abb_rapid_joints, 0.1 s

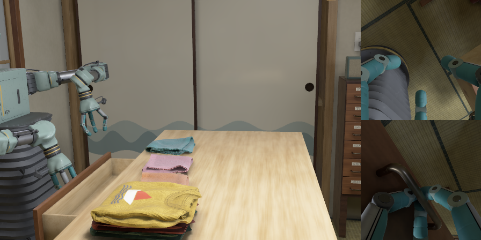R joints 66 54 -86 127 -161 96 106, 458 -234 725, 37 0 -93, -49 85 -19, 0, tips 0 -7 146, 6 2 144, -4 2 146. L joints 97 47 -94 139 -134 106 58, 393 186 860, 24 0 -97, 97 0 24, 63, tips 0 40 146, 35 -20 147, -34 -20 147. Torso joints 245. Base. Camera 1155 -1625 1290, -20 96 -20, 98 19 -3
T_ROB_R: MoveAbsJ [66.3,53.6,-86.3,127.2,-161.2,96.2,105.6], vmax, fine, tool0;
T_ROB_R: g_MoveTo 0.0;
T_ROB_R: Set_thumb [0.0,-7.1,146.5];
T_ROB_R: Set_index [5.8,2.2,144.3];
T_ROB_R: Set_middle [-4.4,2.0,146.1];
T_ROB_L: MoveAbsJ [97.0,47.3,-93.6,138.9,-133.8,106.4,58.3], vmax, fine, tool0;
T_ROB_L: g_MoveTo 63.4;
T_ROB_L: Set_thumb [0.0,39.8,146.5];
T_ROB_L: Set_index [34.5,-19.9,146.9];
T_ROB_L: Set_middle [-34.1,-19.8,146.7];
Set_torso [245.4];
Set_base [0.0,0.0,0.0];

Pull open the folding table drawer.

T_ROB_R: MoveAbsJ [66.3,53.8,-86.9,128.7,-161.8,97.6,106.1], vmax, fine, tool0;
T_ROB_R: g_MoveTo 26.2;
T_ROB_R: Set_thumb [0.0,15.5,131.8];
T_ROB_R: Set_index [-17.9,-10.4,125.1];
T_ROB_R: Set_middle [23.3,-13.4,121.5];
T_ROB_L: Set_thumb [0.0,39.7,146.6];
T_ROB_L: Set_index [34.1,-19.8,147.0];
T_ROB_L: Set_middle [-34.4,-20.0,146.8];
Set_base [-0.1,0.0,0.0];
